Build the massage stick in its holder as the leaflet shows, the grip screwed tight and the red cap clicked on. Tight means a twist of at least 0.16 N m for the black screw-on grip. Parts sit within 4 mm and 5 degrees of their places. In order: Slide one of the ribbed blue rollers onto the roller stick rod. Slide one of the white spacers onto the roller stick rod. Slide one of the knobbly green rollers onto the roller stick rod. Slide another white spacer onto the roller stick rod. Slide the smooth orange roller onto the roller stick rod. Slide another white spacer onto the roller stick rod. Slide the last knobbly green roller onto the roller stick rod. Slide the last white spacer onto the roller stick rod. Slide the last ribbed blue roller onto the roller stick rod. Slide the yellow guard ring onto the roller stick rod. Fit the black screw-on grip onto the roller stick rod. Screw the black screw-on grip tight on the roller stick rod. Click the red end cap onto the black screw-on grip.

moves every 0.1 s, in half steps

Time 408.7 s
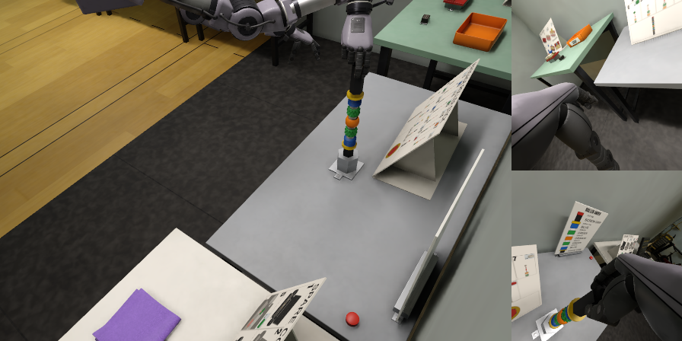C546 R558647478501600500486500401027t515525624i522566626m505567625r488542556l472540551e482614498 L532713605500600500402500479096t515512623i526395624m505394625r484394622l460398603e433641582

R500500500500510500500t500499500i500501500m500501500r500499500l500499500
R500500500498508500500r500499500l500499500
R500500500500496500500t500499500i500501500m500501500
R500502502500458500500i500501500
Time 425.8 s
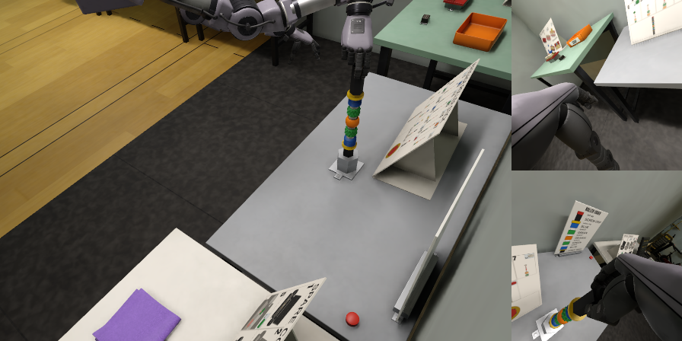C546 R558648478500600500486500401027t515526624i522567625m505567625r488543556l472540550e482614498 L532713605500600500402500479096t515512623i526395624m505394625r484394622l460398603e433641582

R500500500500510500500t501506499i500497499m500497499
Rt500499500i500501500m500501500
R500500500500496500500
R500500500500458500500i500501500m500501500
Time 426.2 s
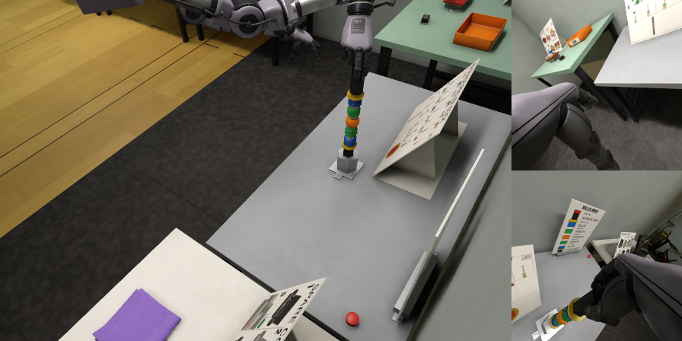C546 R559647478501600500483500401030t515523625i522568625m505569626r488543556l472540550e482613498 L532713605500600500402500479096t515512623i526395624m505394625r484394622l460398603e433641582

R500500502500418500500t500499500i500501500m500501500
R498502504500402500500t500497500i500503500m500503500
R500502502500398500500t500493500i501506500m500506500r500499503l500499503
R500500502500396500500t500493500i501508500m500507500r500498506l500499504
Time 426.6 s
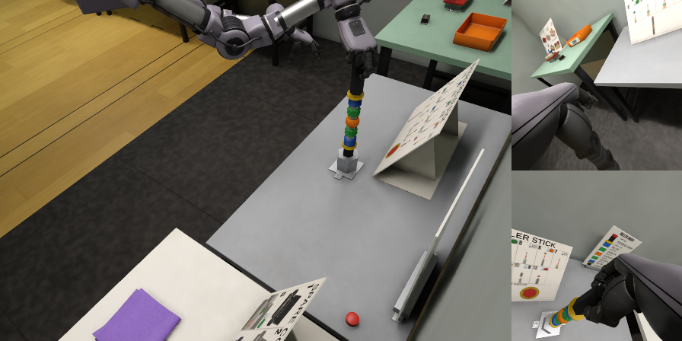C546 R559648479500600500549500413036t515521625i523571625m505572626r488542556l472540551e470628496 L531713605500600500402500479096t515512623i526395624m505394625r484394622l460398603e433641582

R498500502500398498500t500496500r500498508l500499505
R498500502500396498500i500503500l500499505
R498500502500398498500r500499504l500499504
R498498500502396500500l500499504
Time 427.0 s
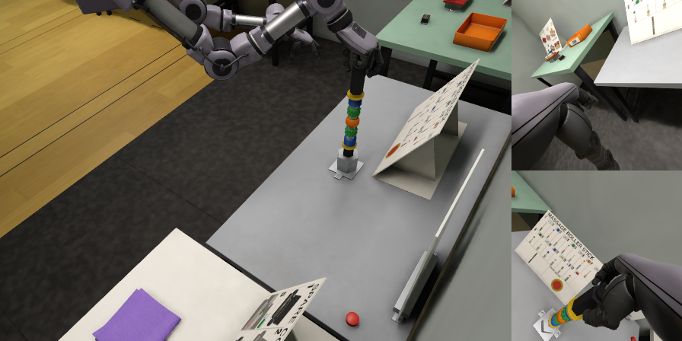C546 R558648479500600499596500471045t515517625i523577625m505577626r489540564l473538557e463637484 L532713605500600500402500479096t515512623i526395624m505394625r484394622l460398603e433641582

R498498500502396500500r500500502
R498500500502396500500
R498500502502396500500
R498498500504398500500
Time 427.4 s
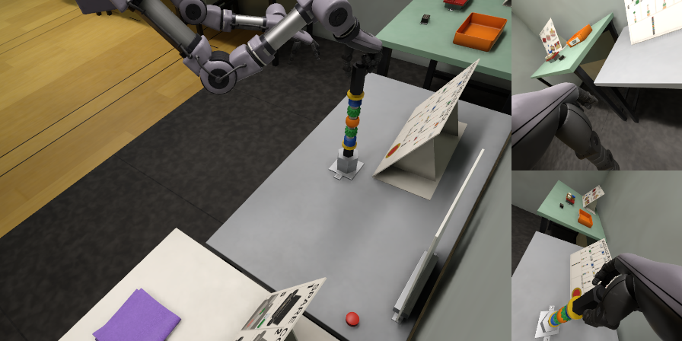C546 R558648479500600499589500546045t515517625i523577625m505577626r489540566l473538560e465634466 L531713605500600500402500479096t515512623i526395624m505394625r484394622l460398603e433641582

R498498498504396502500
R498498498502398502500
R498498498502404502500
R498498500504440502500
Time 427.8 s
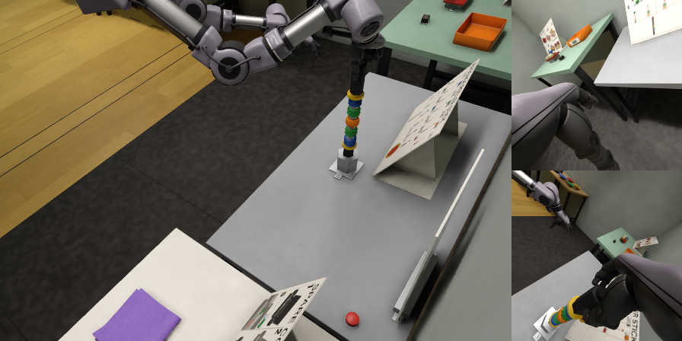C546 R557648479500600499534501594045t515517625i523577625m505577626r489540566l473538560e475622460 L532713605500600500402500479096t515512623i526395624m505394625r484394622l460398603e433641582

hold
hold
R500500500500500500500
hold
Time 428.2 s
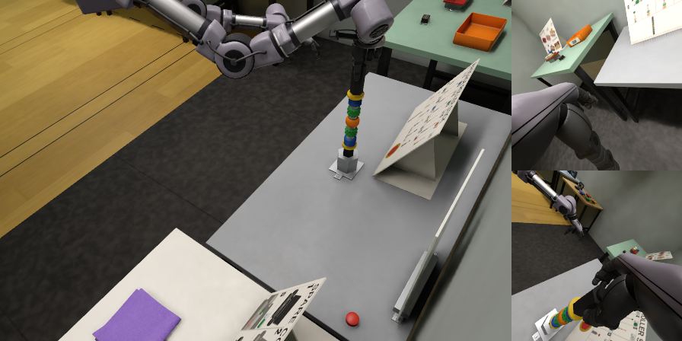C546 R557647479500600501523500597045t515517625i523577625m505577626r489540566l473538560e478620461 L531713605500600500402500479096t515512623i526395624m505394625r484394622l460398603e433641582

hold
R500502498500492500500t500503500i500498500m500498500
R498502498500486500500t500506500i500495500m500494500
R500500500500490500500
